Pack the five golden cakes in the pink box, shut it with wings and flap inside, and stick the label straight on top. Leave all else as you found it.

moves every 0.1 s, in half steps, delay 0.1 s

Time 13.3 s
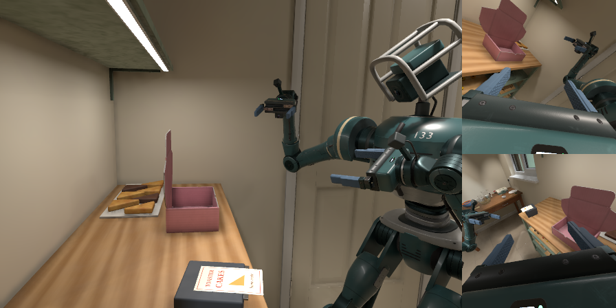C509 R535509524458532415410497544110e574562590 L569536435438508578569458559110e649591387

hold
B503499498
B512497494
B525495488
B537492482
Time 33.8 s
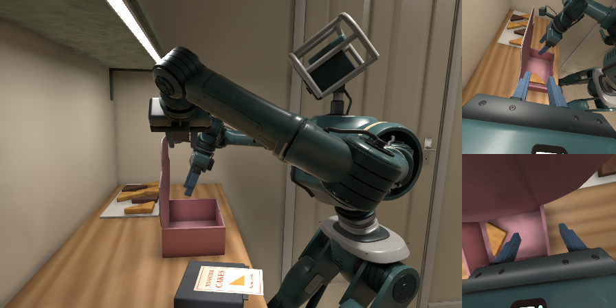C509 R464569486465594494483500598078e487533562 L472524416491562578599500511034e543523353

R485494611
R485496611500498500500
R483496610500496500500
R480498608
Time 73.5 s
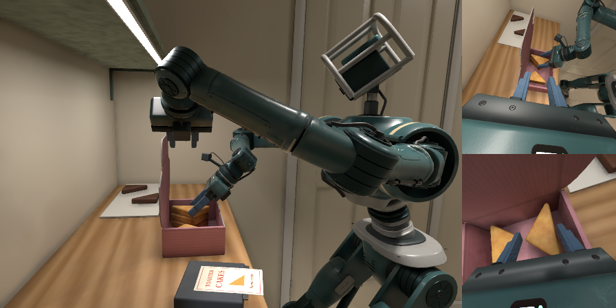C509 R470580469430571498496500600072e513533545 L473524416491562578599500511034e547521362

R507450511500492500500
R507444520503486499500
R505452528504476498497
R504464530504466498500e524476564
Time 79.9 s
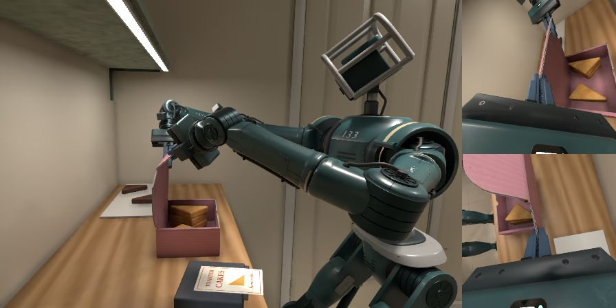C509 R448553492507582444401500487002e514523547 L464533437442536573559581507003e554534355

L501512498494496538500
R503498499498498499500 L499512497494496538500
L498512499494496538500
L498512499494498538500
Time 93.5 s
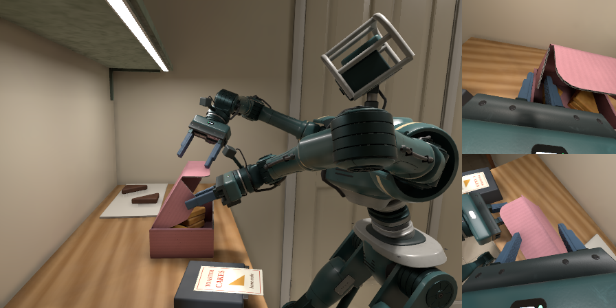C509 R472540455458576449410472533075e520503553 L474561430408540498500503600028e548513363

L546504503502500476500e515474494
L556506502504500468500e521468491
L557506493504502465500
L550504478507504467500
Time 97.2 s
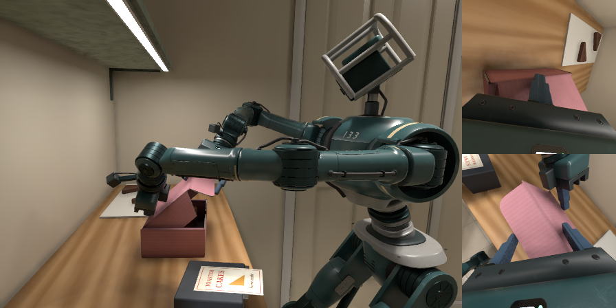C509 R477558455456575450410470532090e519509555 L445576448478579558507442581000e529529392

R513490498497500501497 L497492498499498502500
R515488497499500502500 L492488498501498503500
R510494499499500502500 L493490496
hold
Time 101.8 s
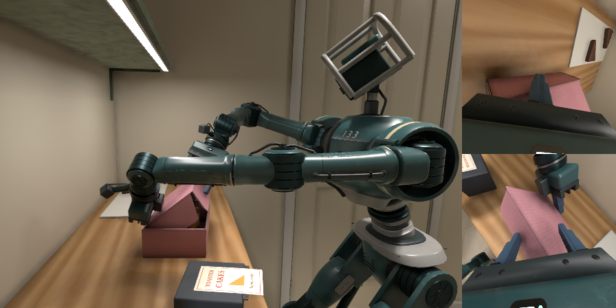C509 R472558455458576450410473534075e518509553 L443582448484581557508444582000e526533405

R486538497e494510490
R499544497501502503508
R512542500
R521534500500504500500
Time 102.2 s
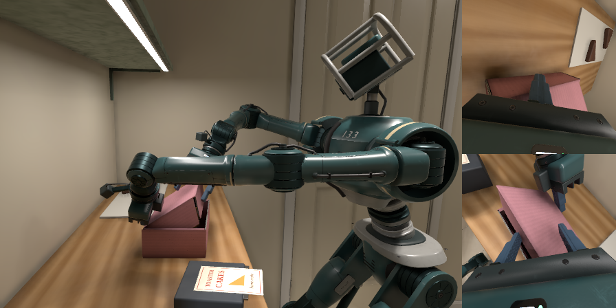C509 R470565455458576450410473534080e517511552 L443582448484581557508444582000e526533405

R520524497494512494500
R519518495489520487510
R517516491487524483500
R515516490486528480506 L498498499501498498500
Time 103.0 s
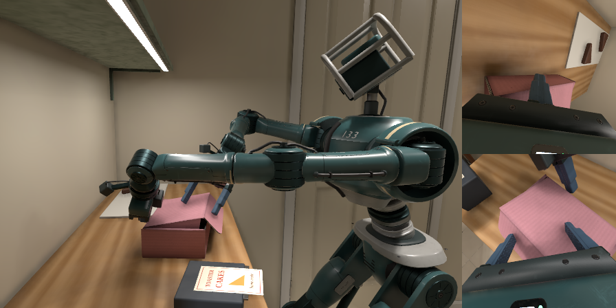C509 R477573452457575450419493559100e516517551 L443579448482580558503442581000e526531403

R504496498493508492460 L525456468509472492500
R502484501498504496460 L546474455507478492500
R497478510500502500460 L562486443506480494500
R493484524500500500460e510484519 L573490436507478495500
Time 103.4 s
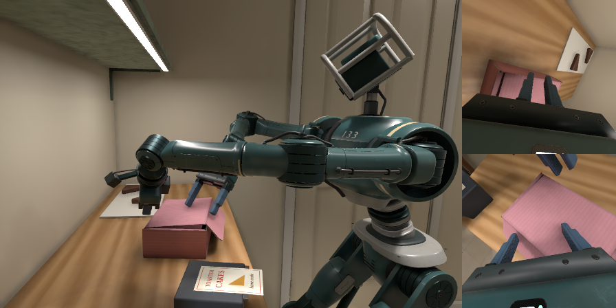C509 R477572451457576450424500565082e515518551 L447570442475578558484438577022e532525384

R488492537498500499460e513490530 L581494431508476493500
R487496539500500500460e513500535 L583496430508476493500
R486500540500500500460e513504535 L583498427508476491500
R486502540500500500460 L584496426508476491500
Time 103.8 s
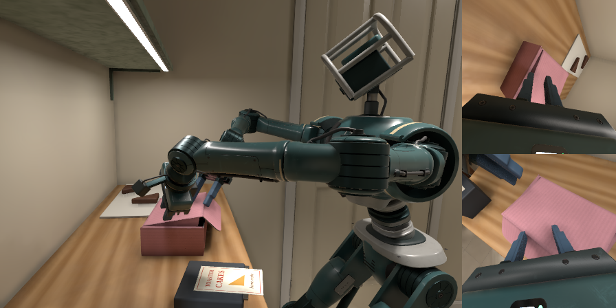C509 R476570457457575450424500565047e518516556 L463568427467576557469435569022e548522361

R486504540501500498462 L584496426507478492500
R486504540 L583498427508478493500
R487506539 L581498426508476493500
R488514533 L582498425507476492500
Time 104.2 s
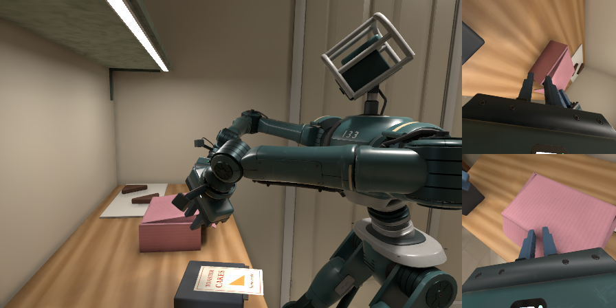C509 R473570466458576450424500565011e521517563 L480567411461574555454433558022e569521346

R493524521 L584498426507476492500
R497530510 L582498425507478492500
R498526503 L582498425507478492500
L581498426507476492500
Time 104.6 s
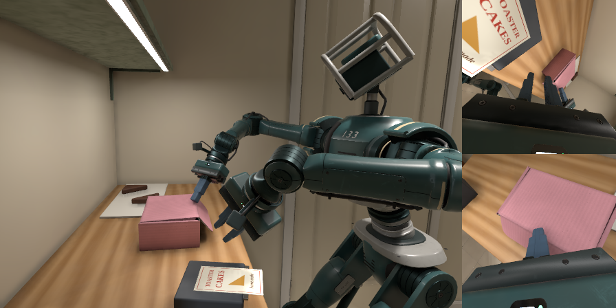C509 R472574471458576450424500565000e522520567 L498566395454573551441432544022e593526338

L581500426509476492500
R499514502 L579502425509476492500
L566508436508474491500e591538517
L540516458508470491500e556530515
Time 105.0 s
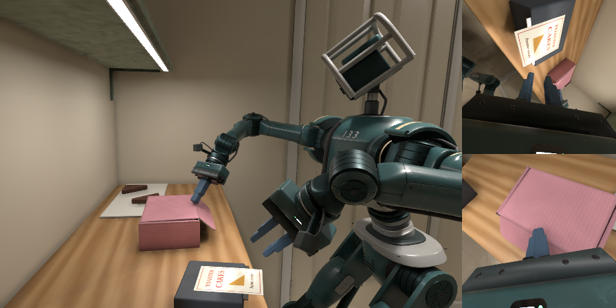C509 R472574471457575449424500565000e522520567 L515565380449572547431433528022e617533338

L516522477509472492500
L504522489507476492500
L500516496504484493500
L497506498502492497500
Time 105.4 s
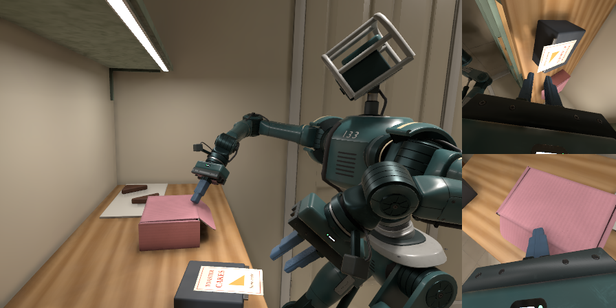C509 R472574471457575449424500565000e522520567 L521569374444573540424436510022e626537341

hold
hold
hold
hold
hold
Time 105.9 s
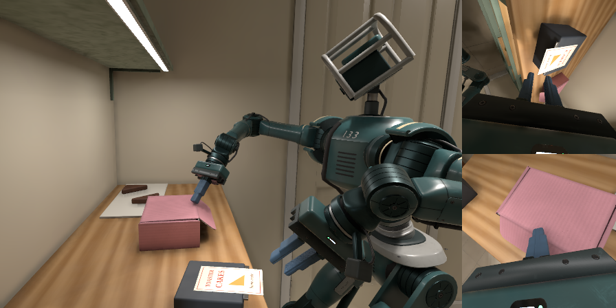C509 R472574471457575449424500565000e522520567 L520570373444573539423437506022e626537341

hold
L497502501
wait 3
R501514503 L500500500
R503514502 L503500499 B502500501
R510514503 L509500500 B505499501
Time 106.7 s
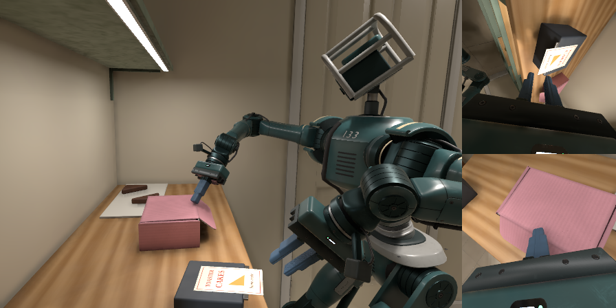C509 R472574471457575449424500565000e522520567 L520570373444573539423437506022e626537341

R516514504501502498500 L512502502 B508498502
R520514505 L514502503500502500500 B511498502
R524514507 L518500501 B513497503
R527514506504502498500e502498504 L520500502 B514497503
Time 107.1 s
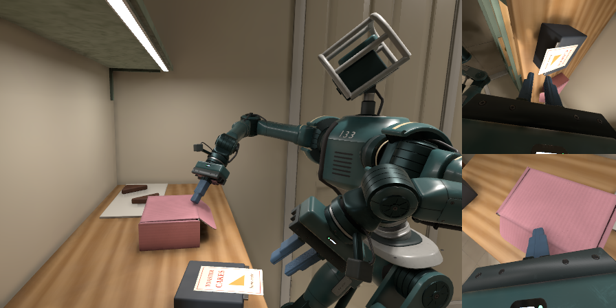C509 R472574471457574449424500565000e519520568 L520570373444573539423437506022e626538342

R527514509e504494505 L523502504500502500500 B514497504
R527514509 L523502504 B515497503
R526514508 L522500501 B514497503
R524514507501504498500 L519498504500502500500 B513497503
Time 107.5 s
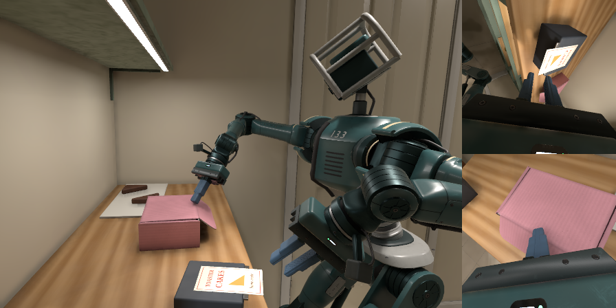C509 R472574470457575449423500564000e514519570 L520570373443573539423437506022e626540345

R518514508 L517500503 B512498503
R517516507 L515502502 B510498502
R510516506 L509502500 B507499502
R504516505 L504500500 B504499501
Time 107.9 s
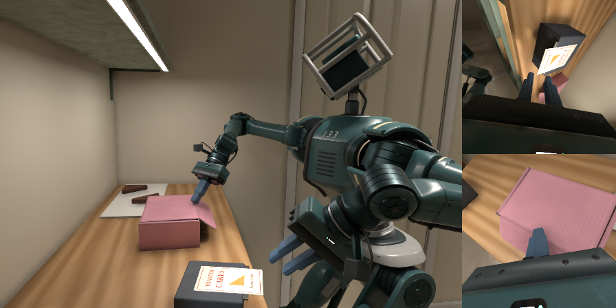C509 R472574470457574449424500565000e509520571 L520570373443573539423437506022e626541347

L502500501
hold
hold
hold
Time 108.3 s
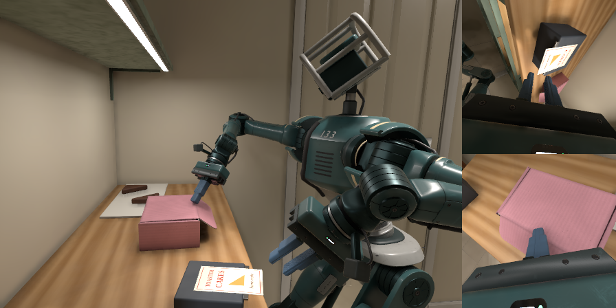C509 R472574470457574448424500565000e508520571 L520570373443573539423437506022e626541348

R497500501500500500540 L497498501
R500490500502496501540 L492484502497506501500
R500478500504490505540 L484468507495514504478
R501464498505486507540 L471454515493522505500
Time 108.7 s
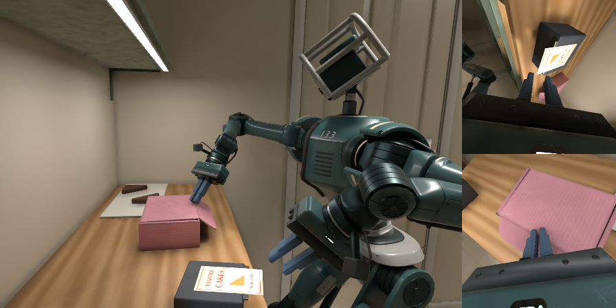C509 R471574471457574448423500564010e508520572 L519568374444573539423437508022e625541348

R501460498507484508540 L457448524489528507500
R499458497507482508540 L436462540489532507500
R497458498507480508538 L420484551489532507500
R490456497507480511500e505476498 L411502560489530507500
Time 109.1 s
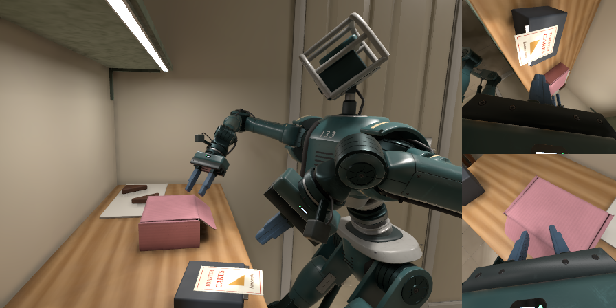C509 R472566470459574447416493554046e509516572 L510559379448573545429434526000e612536341

R487456495507478511500e505474496 L408510561488528509500
R486456492507478511500 L408512561490528510500
R483456493507478511500 L408514561491528508500
R483454493507478511500 L407512562489528507500e383464516
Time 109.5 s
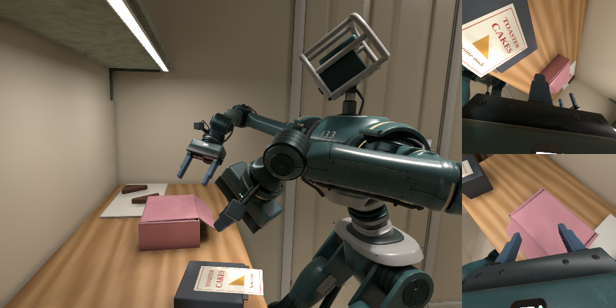C509 R469556469462574445410484540075e510511572 L491560392455574550441433546000e587527338

R483456493508478509500 L410512562488528509500e387470525
R487462495507482508500 L408512561490528510500
R489472496505486507500 L409514559491528508500
R495486497 L406514560489528507500
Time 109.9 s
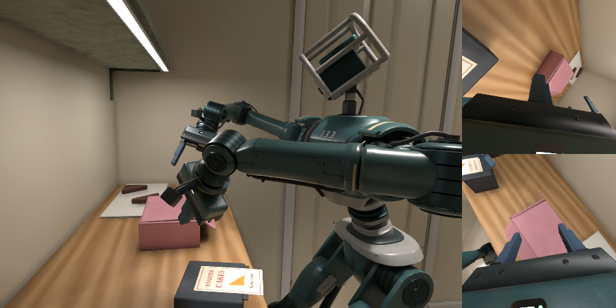C509 R466547468465575443406475525075e510508570 L472563405462576553457435562000e562522343

R498496499 L408512561488528509500
R500500500500500500500 L408514561490528510500
R500500500 L409514559490528510500
L411514555491528508500
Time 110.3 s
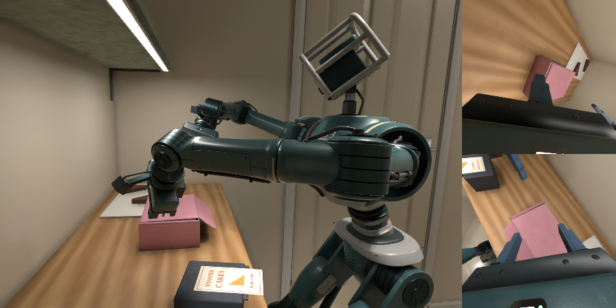C509 R465545468465574443406473522075e509508569 L453566419469578555475438575000e539522357

L419512550491526508500
L438510541492520507500
L457508526493512505500
L478504510
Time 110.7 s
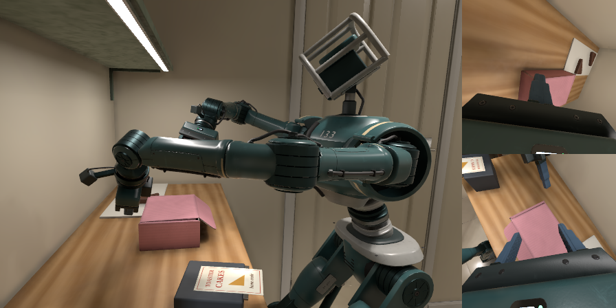C509 R465545468465574443406473522075e509508569 L437569430476580555493443582000e523524376

hold
hold
hold
hold
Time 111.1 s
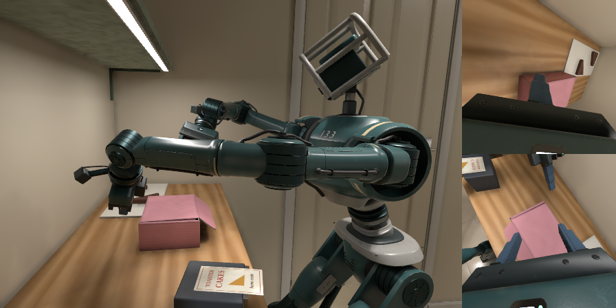C509 R465545468465574443406473522075e509508569 L434569432476581554496444583000e520525380

hold
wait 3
R508514502500500504535 L500506516498500499500
R518532505499500511500 L499514534495500497500
R529554510498500520500 L495528562490500494500
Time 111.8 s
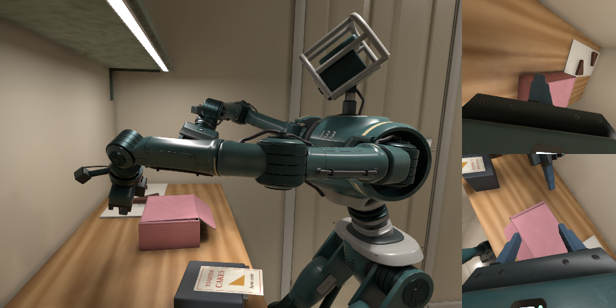C509 R466546468465574443406472522080e510508570 L434570432476581553495444583000e520525381

R539568513497502526500 L492536578484500491500
R547578515496502528500 L493542590483500490500
R549580514495500529500 L494540588483498493500
R549582514497500530500 L501536572487498495500
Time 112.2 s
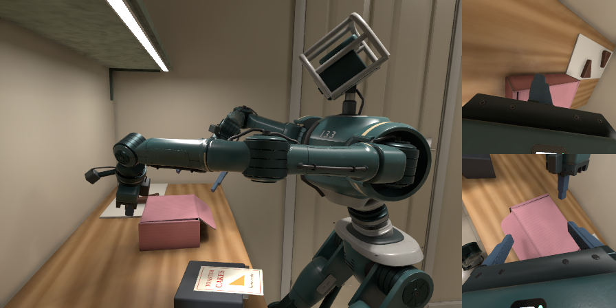C509 R473560470452566442413457523110e512514575 L433576448481587545493453588000e514525395

R542574510495500529500e500576509 L506528547490498497500
R522554506495500525500 L511522529
R497534501497500517500 L515518522
R476524498 L510512510
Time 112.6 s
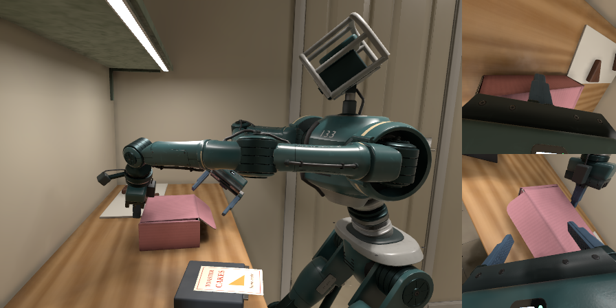C509 R482575472440554440423441524110e512530578 L435582460483591539491460591000e512527405

R463518493
R461510492499500502500
R466500495
R479478497
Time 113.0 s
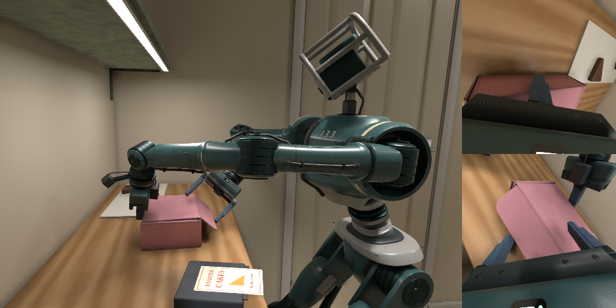C509 R476579471438551440425439525110e511533577 L436584461482591539491459591000e512527404

R491454500
R497442498
R496440500e503452502
R491438500e505450503
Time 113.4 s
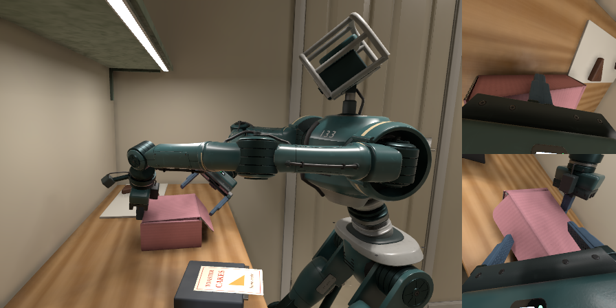C509 R473572471438551440425438525110e511528577 L436584461483591539491459591000e512527404

R491438500
R488440498
R483440497
R481444496
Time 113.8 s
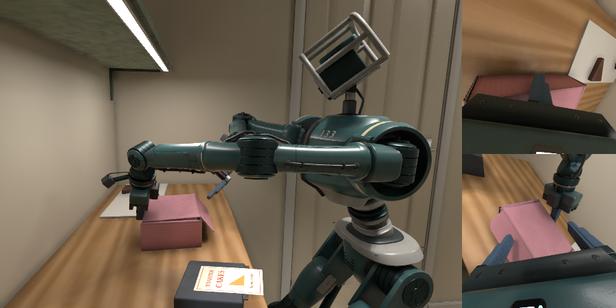C509 R471558471438551440425438525110e512519577 L436584461483591539491459591000e512527404

R481448496
R481456496e505466491
R484464496e504470493
R490478497e502486497
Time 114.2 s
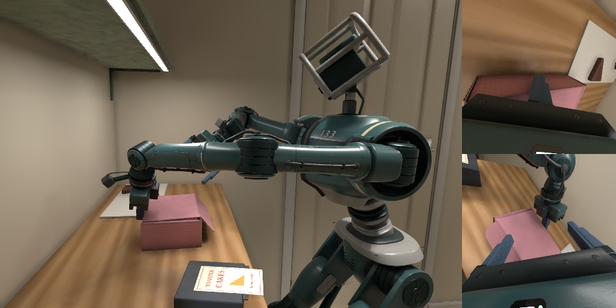C509 R467547470438551440425439525110e513512577 L436584461483591539491459591000e512527404

hold
R499500502
hold
R502502501502500501500
R510514499505496503500
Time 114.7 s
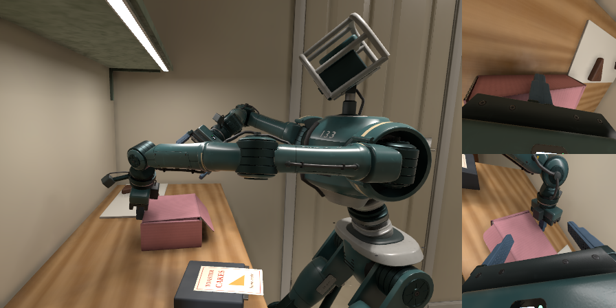C509 R465544470438551440425438525110e513511576 L436584461483591539491459591000e512527404

R523528497509492508500
R538546494515488513500
R549560491520482518500
R554568489523480520500
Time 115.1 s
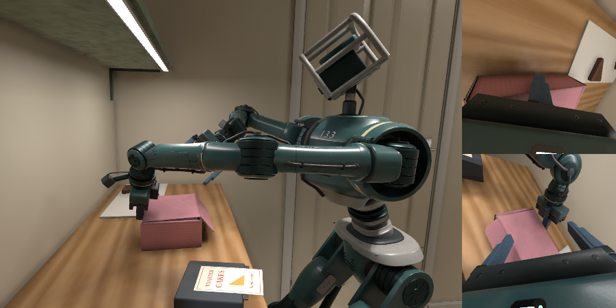C509 R470550469438551440428433517110e513512576 L436584461483591539491459591000e512527404

R553570491523480520500e482522483
R547568490520482518500e480524482
R536566493516484516500e482530483
R524564495510490510500e484538488
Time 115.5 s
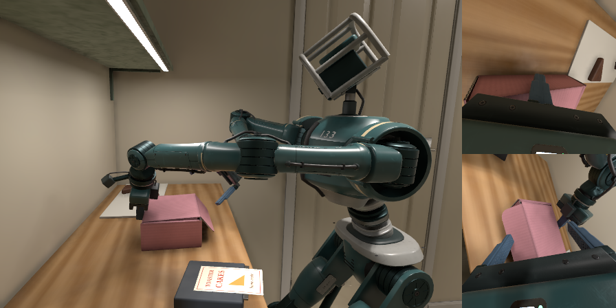C509 R481564467439552440437422495110e509518573 L436584461483591539491459591000e512527404

R511560497
R498552496e494564499
R486540497e506586510
R476524498e508566509
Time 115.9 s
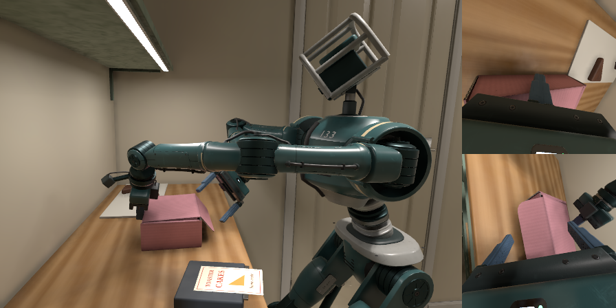C509 R484577466440552440441420489110e506528571 L436584461483591539491459591000e512527404

R471510498
R469500494
R467498493
R469498494
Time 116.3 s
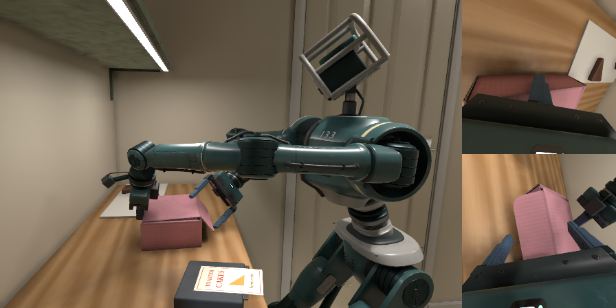C509 R478580465440552440441420489110e507536572 L436584461483591539491459591000e512527404

R472498496
hold
hold
R500500500
